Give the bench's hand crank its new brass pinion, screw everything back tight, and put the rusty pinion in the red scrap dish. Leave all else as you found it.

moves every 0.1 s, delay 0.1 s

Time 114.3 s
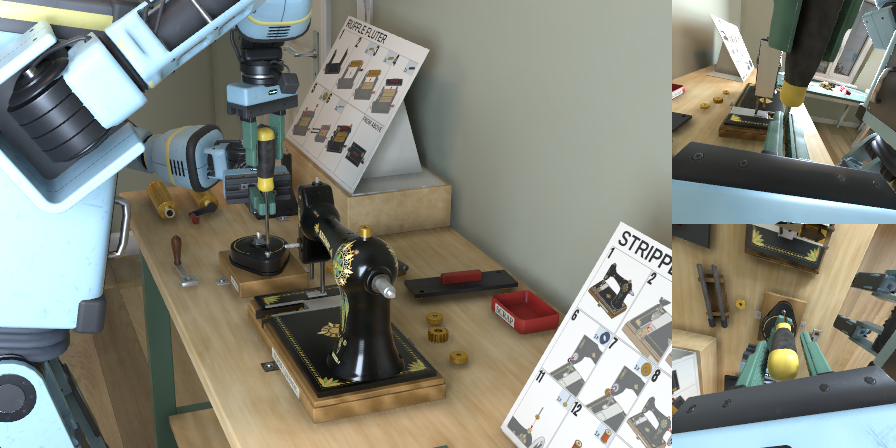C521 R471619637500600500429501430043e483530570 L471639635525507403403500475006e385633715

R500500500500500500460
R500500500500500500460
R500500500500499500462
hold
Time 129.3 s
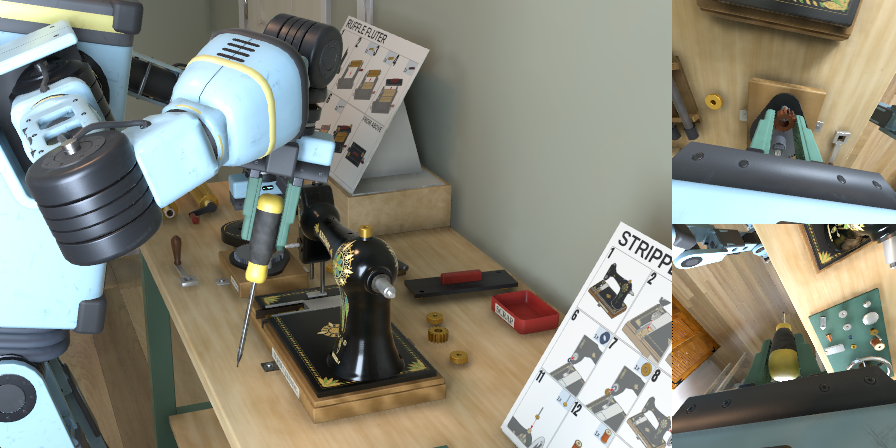C521 R479606515480598493598521506029e447574459 L471656637503600501402503481026e437607706

L540486509505535495500
L547494511505536495500
L551498512506536495500
L551498512507535495500
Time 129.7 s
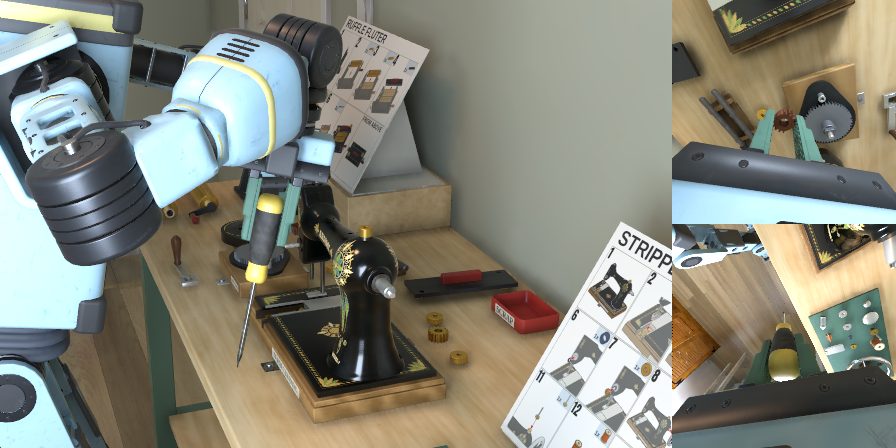C521 R479606515479598493598521506029e447574459 L490651642512599504406510534026e442597704

L550499512508534496500
L550499511508534496500
L550499511509534496500
L547499510509532496500
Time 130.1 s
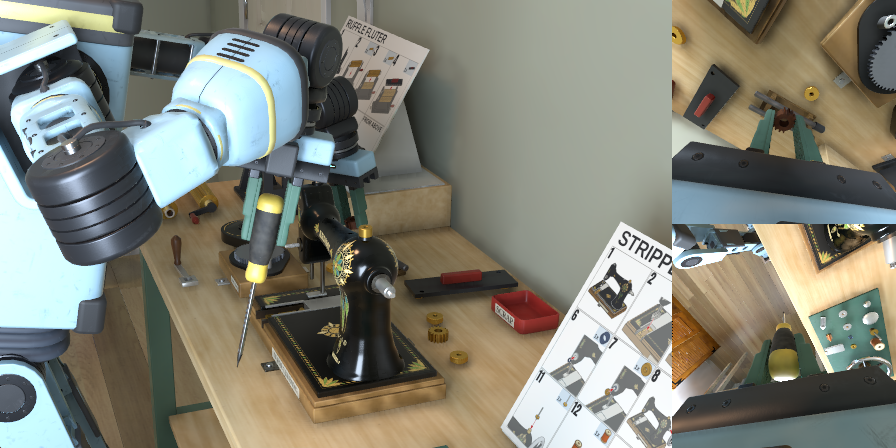C521 R479606515480598493598521506029e447574459 L512650647521597507437508577026e448591698

L537499508508525497500
L525499506506517498500
L513500503503509499500
hold
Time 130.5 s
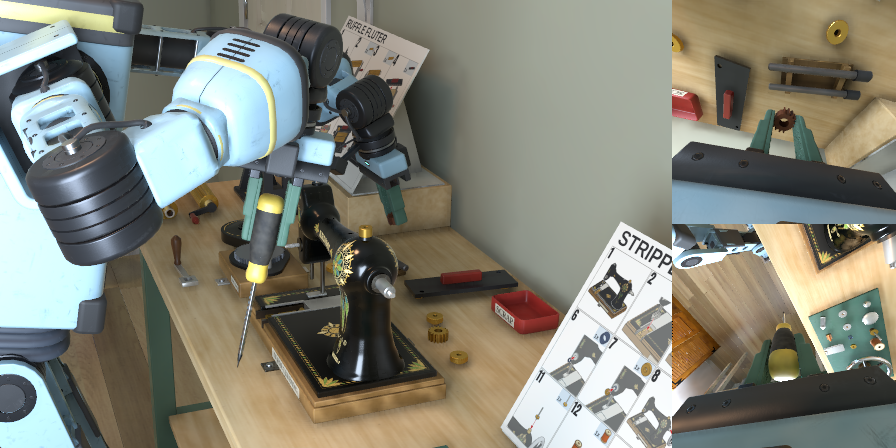C521 R479606515480598493598521506029e447574459 L527650651527596510466500594026e451589692

hold
hold
B501499500
L500500500 B502495500
B504490500
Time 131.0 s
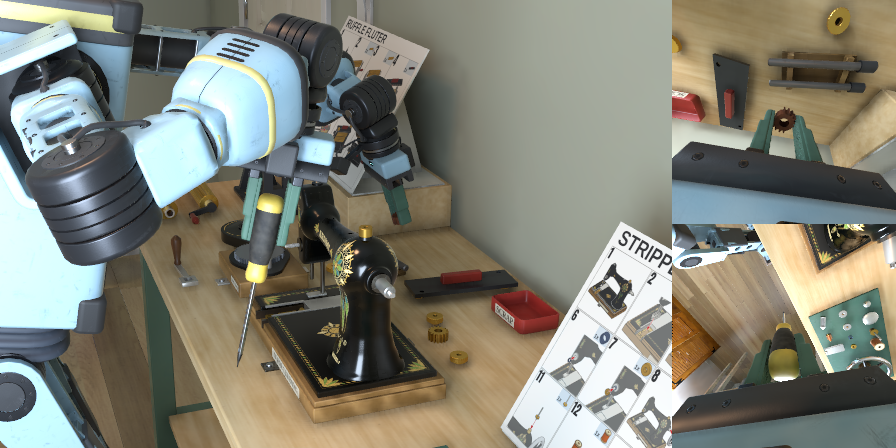C521 R480606515480598493598521506029e448574459 L527650651528596509467500594026e452589692

B507486500
B510482500
B512477500
B513473500
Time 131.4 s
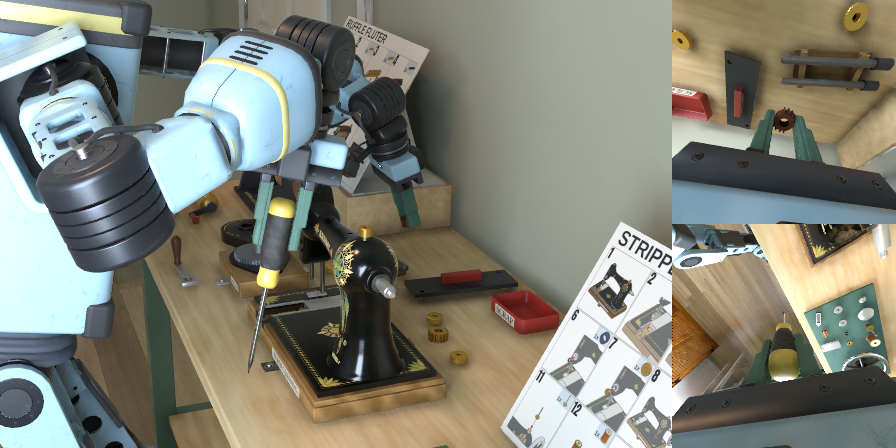C521 R485606510480598493598521506029e454574453 L533650645528596509467500594026e458589686

B514471501
B516469501
B517466500
B518464500
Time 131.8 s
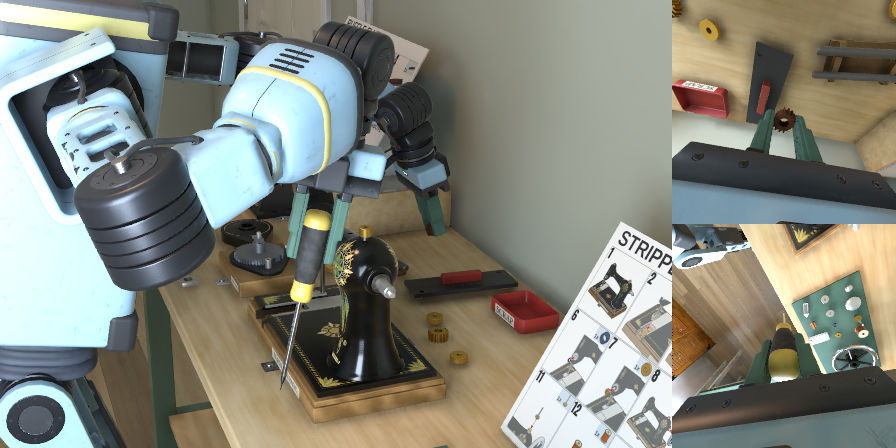C521 R496606499480598493598521506029e466574442 L543649635528596510467500594026e469589675

B518464500
B518464500
B517464501
B517465501
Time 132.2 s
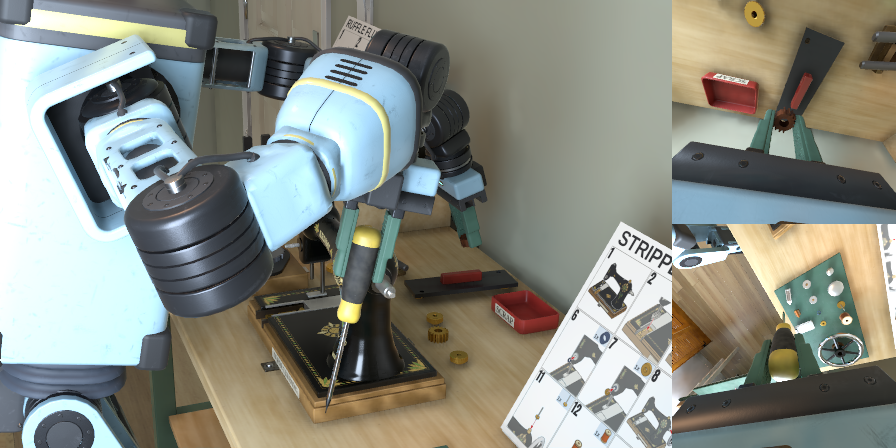C521 R509606487479598493598521506029e479574429 L557650622527596510467500594026e482589662

B516467500
B515470500
B514473500
B512476500
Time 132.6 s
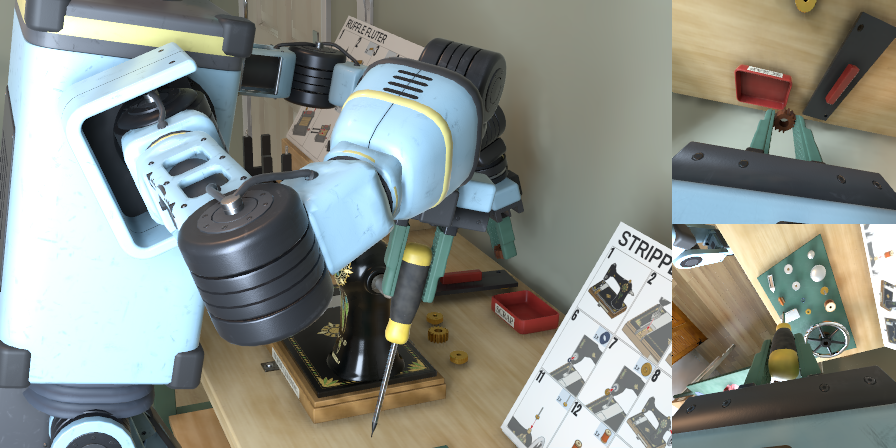C521 R521606475479598493598521507029e490574419 L568650611527596510466500594026e493589652

B510480500
B508484501
B506488500
B504493500
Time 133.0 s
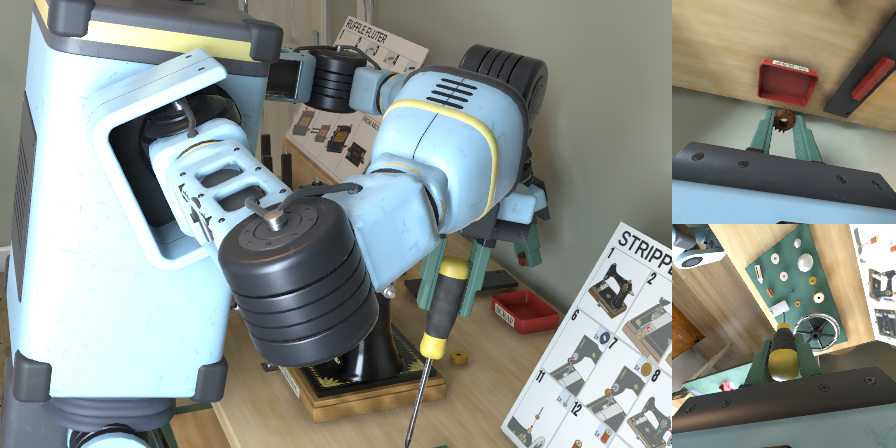C521 R528606469479598493598521507029e496574413 L575650605527596510466500594026e499589646

hold
hold
hold
hold
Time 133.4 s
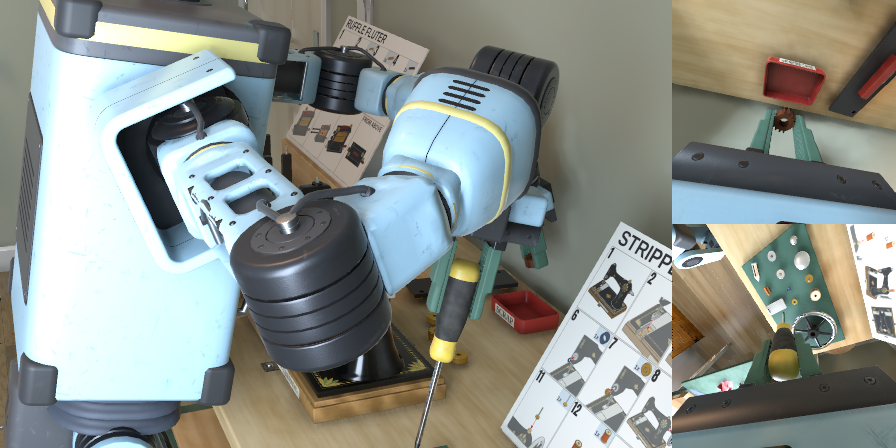C521 R528606469480598493598521507029e496574413 L575650604527596510466500594026e500589646

hold
hold
hold
L498509501499500502500
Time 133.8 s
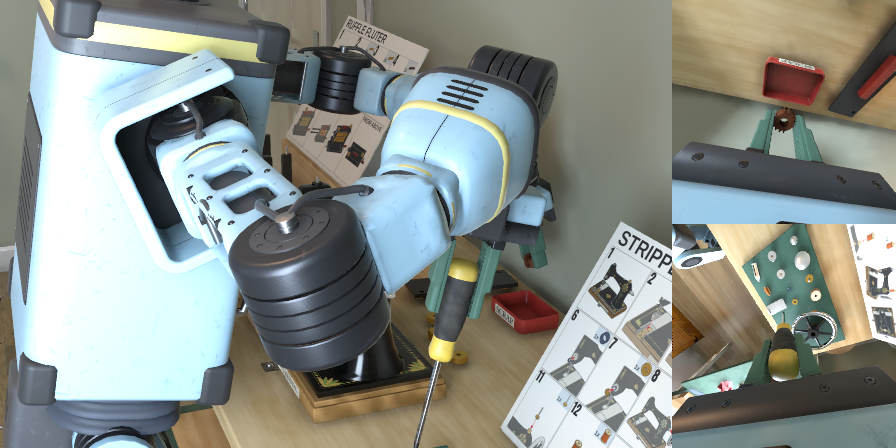C521 R528606468479598493598521507029e496574413 L576650604527596510466500594026e500589646

L497520501499500504500
L496532501498499506500
L495538502497499507500
L495538502497500509500
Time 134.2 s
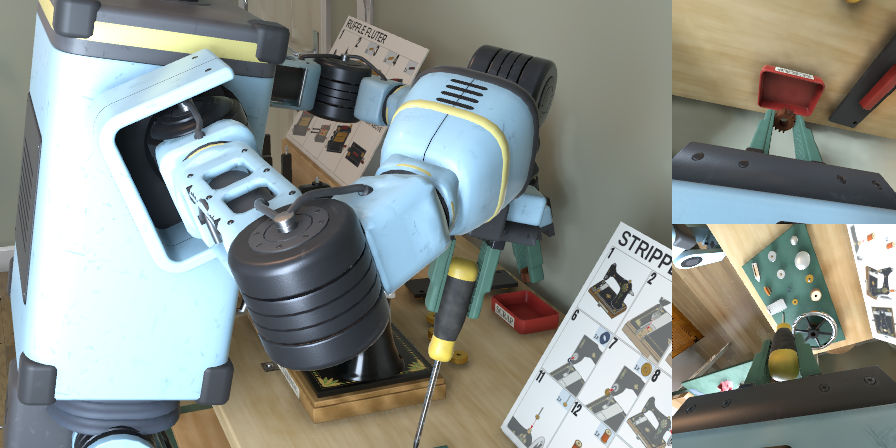C521 R528606468480598493598521507029e496574413 L574660605520598507465500594026e500595642

L497530500497500508500
L499520499498500505500
L500513500
L500506501
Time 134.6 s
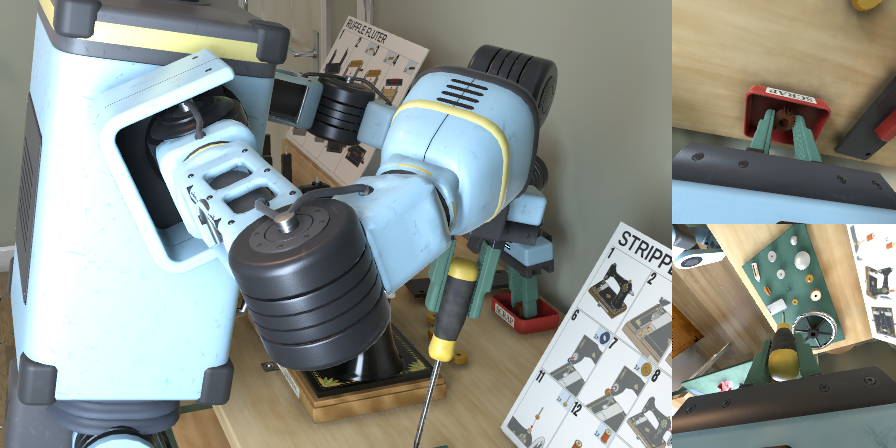C521 R528606468480598493598521507029e496574413 L573672605511599504466500594026e500600637

L499503500500500500510
hold
hold
hold
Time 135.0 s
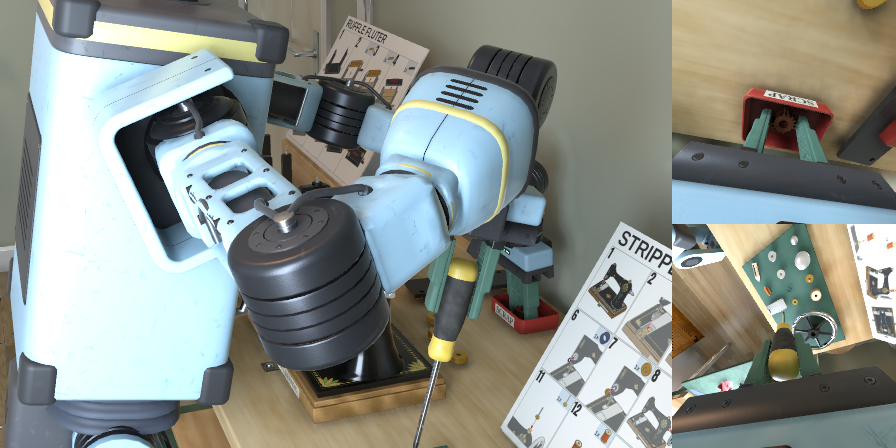C521 R528606469479598493598521507029e496574413 L573673605511599503466500594036e500600637

hold
hold
L500490501
L500479500500499501510
L500470499497497503500
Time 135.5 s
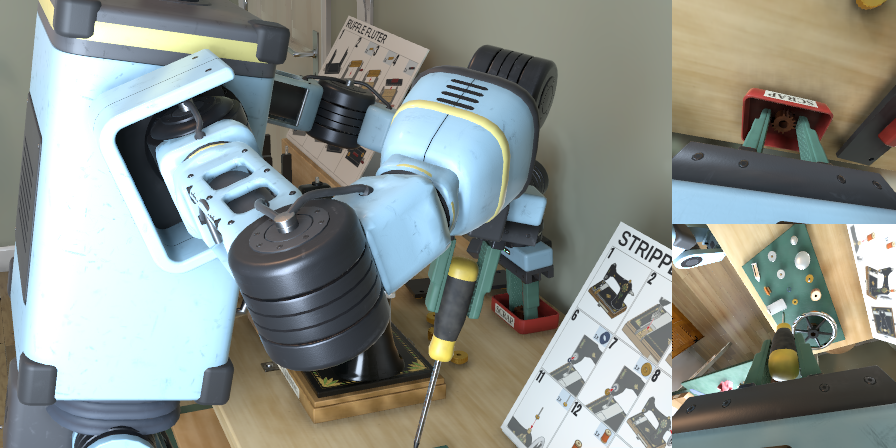C521 R528606469480598493598521507029e496574413 L573670605511599504465500594037e501598638

L497465498494495507500
L488464495492493511500
L478468490490491514500
L466480485490490515500
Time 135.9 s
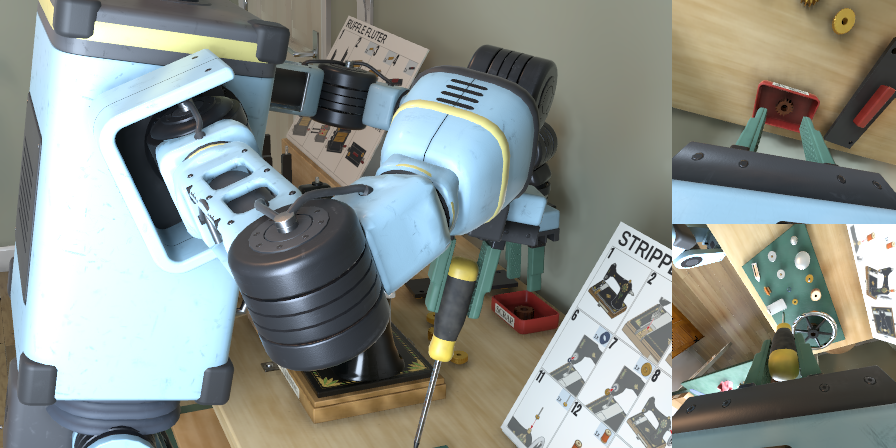C521 R528606468480598493598521507029e496574413 L569655603498600494457505590046e501592641

L457490481490490515500
L452497480491490515500
L453500480492491515500
L454505480492491516500
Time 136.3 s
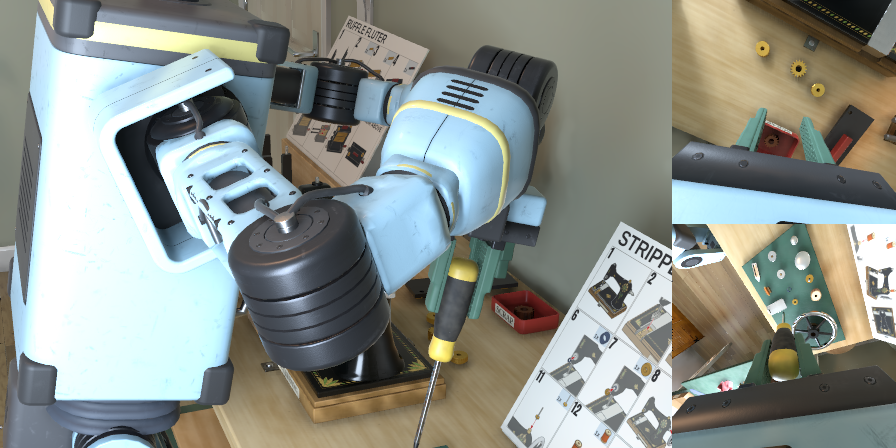C521 R528606469479598493598521507029e496574413 L551651595479595478443506582046e496596648

L458509481493491516500
L471513487494493513500
L486514493496496509500
L495509497498498505500
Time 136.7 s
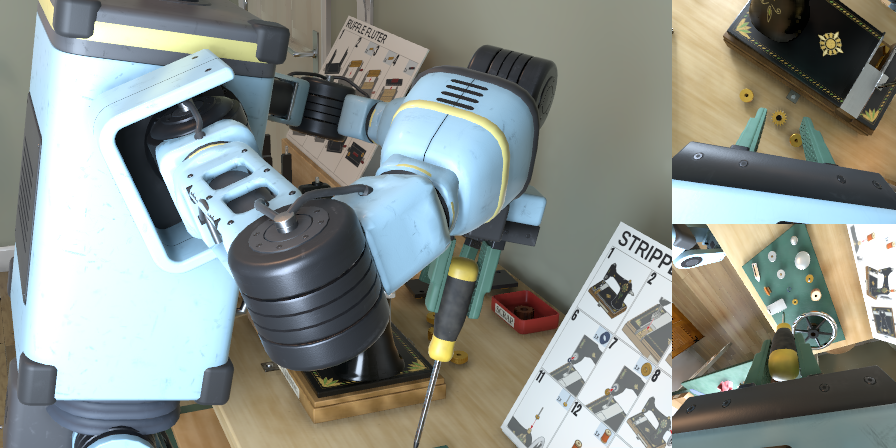C521 R528606469480598493598521507029e496574413 L536655588464587466433501574046e493604650

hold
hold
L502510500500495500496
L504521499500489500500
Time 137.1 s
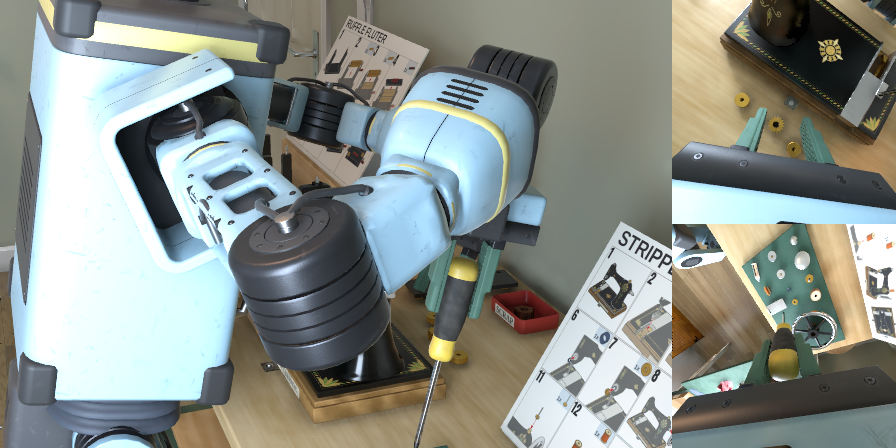C521 R528606468480598493598521507029e496573413 L535657587462585464431500573046e492605650

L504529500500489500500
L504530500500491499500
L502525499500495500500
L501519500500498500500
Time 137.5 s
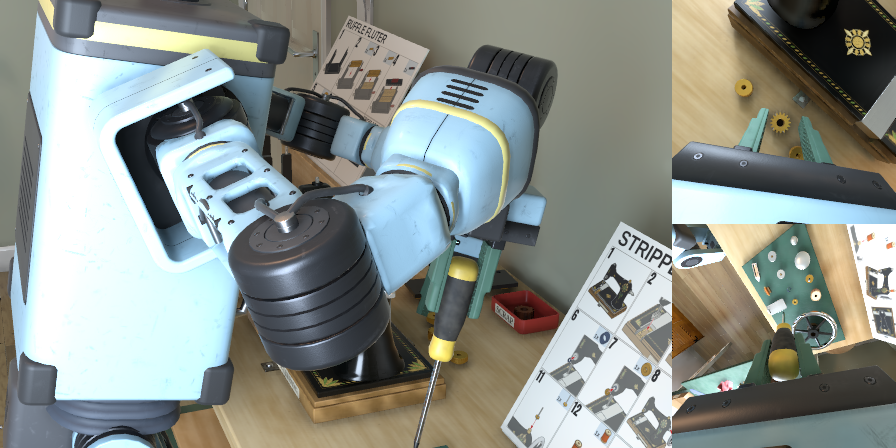C521 R528606469480598493598521507029e496574413 L537669587468585459421500562042e490611649

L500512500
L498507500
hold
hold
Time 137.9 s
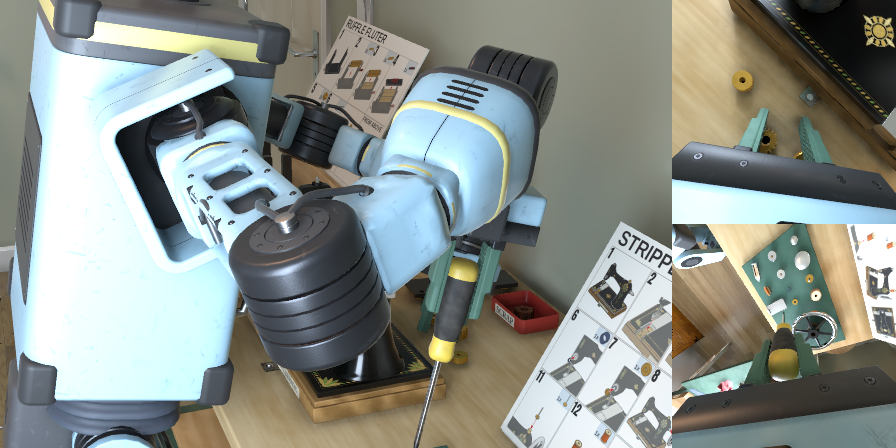C521 R529606469479598493598521507029e496574413 L537673587468585458421500561042e489612648

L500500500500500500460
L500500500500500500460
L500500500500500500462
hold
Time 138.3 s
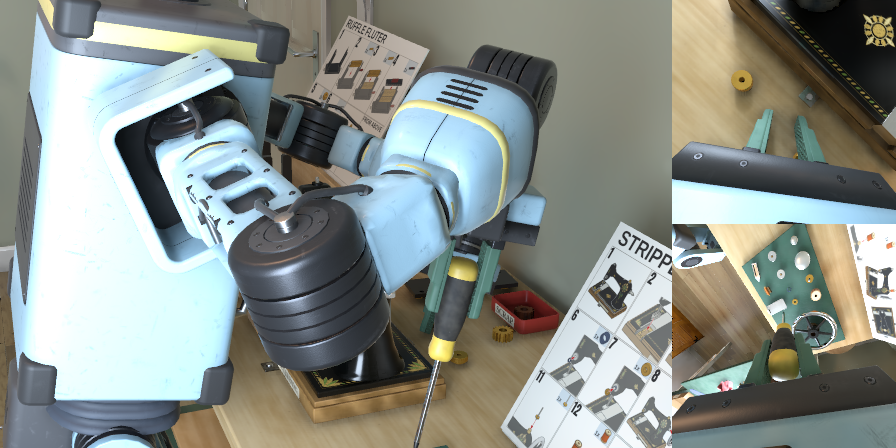C521 R528606469480598493598521507029e496574413 L537673587468585458421500561017e489612648

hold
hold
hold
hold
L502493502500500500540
